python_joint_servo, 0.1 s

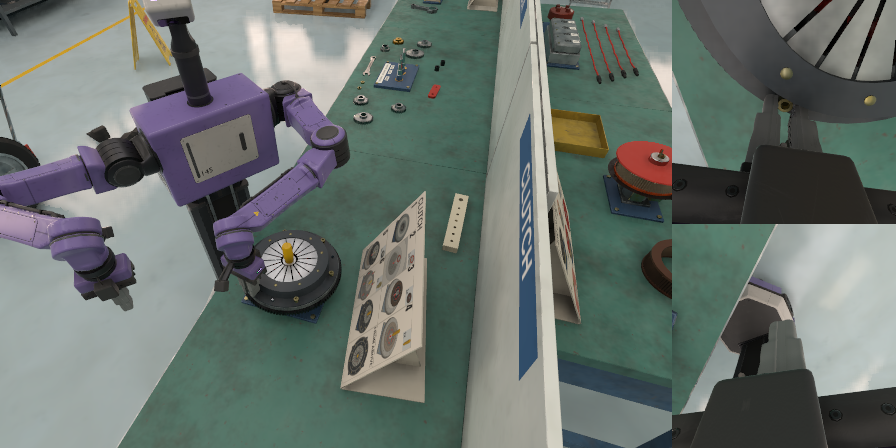R joints 169 80 23 120 -36 -118 85, 399 -370 211, -1 1 -100, -20 -98 0, 0. L joints 93 -2 83 78 -54 -101 -135, 445 -117 95, 0 0 -100, 91 41 0, 12. Torso joints 761. Base. Camera 1044 -258 927, -57 39 -73, 59 81 -2
right.servo_j([2.952, 1.403, 0.401, 2.093, -0.622, -2.054, 1.480])
right.gripper.move(0.000)
left.servo_j([1.625, -0.041, 1.446, 1.357, -0.944, -1.759, -2.356])
left.gripper.move(0.012)
torso.move(0.761)
base.move(0.000, 0.000, 0.000)

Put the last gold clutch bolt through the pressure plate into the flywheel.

right.servo_j([2.951, 1.401, 0.402, 2.091, -0.621, -2.054, 1.479])
left.servo_j([1.622, -0.042, 1.444, 1.356, -0.947, -1.756, -2.357])
left.gripper.move(0.022)
